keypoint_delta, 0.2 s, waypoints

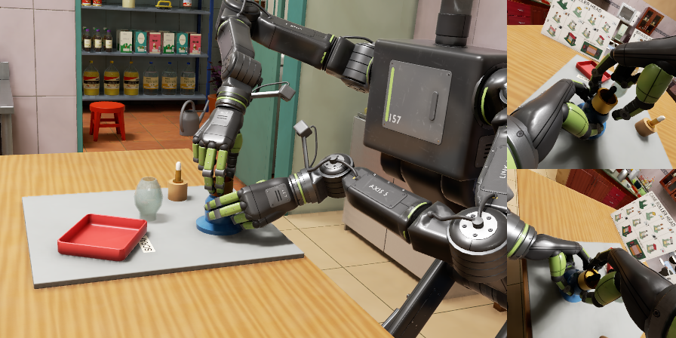R -33 361 1099, 0 100 1, -34 1 -94, 46, tips 15 16 124, 24 77 125, 7 77 125, -10 41 65, -22 40 58. L -28 406 1092, -69 49 53, 62 0 79, 52, tips 15 -13 124, 24 -81 125, 6 -80 125, -10 -43 56, -22 -42 51. Base. Camera 459, 2 29 96, 100 -7 0

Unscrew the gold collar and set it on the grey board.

R498499500517501485486501513t500500500i500500500m500500500r500500501l500500500 L499500500492500489510501512t503462489i499518497m499517496r500500500l500500500 B500500500
